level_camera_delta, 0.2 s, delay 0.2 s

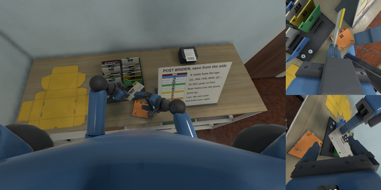R -12 679 267, -75 56 36, -38 -80 45, 94. L -95 682 306, 42 89 17, 58 -12 -80, 3. Base. Head 0 66. Camera 855, 0 91 41, 100 0 0

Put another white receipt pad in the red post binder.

R479490506540463478500 L500497447463451462497 B500500500
